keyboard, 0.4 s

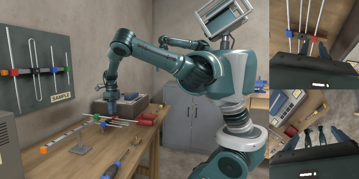R 207 61 1132, 0 100 0, 75 0 67, 110. L -133 280 852, 0 100 0, 38 0 93, 33. Base. Camera 366, 0 18 98, 100 2 0

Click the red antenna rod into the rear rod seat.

L> a1 f22
